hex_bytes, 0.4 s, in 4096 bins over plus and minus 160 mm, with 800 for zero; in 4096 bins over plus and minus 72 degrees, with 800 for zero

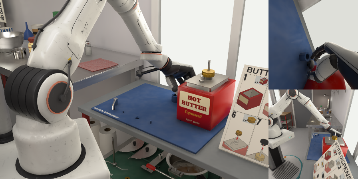R 231 515 1107, 47 84 -27, 49 1 87, 58, tips 21 27 176, 33 106 178, 9 106 178, -14 57 94, -31 55 84. Base. Camera 552, -1 39 92, 100 3 0

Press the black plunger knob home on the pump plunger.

800800800800800800AA08048448008007A280080079B800800800800800800800800800800
